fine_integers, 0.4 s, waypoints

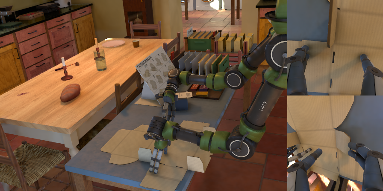R 652 -158 80, 1 41 -91, 0 -91 -41, 65, tips 0 -42 145, 12 40 146, -12 40 146. L 591 116 17, 18 2 -98, 0 -100 -2, 126, tips 0 75 145, 12 -74 147, -12 -75 146. Base. Camera 49 1240 915, 42 -81 -41, -90 -42 -11
65159,-15794,8009,-27223,46,-104,6547,0,-4212,14542,1152,4042,14609,-1151,4049,14606,59113,11578,1707,-31130,-30,-2767,12610,0,7507,14524,1152,-7388,14666,-1152,-7504,14625,0,0,0

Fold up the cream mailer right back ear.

65033,-15363,9578,-27079,28,-6,5790,0,-4171,14517,1151,3300,14609,-1152,3248,14561,58995,11576,840,-31250,7,-2742,11789,0,7151,14654,1152,-7412,14612,-1151,-5584,15118,-3,2,3
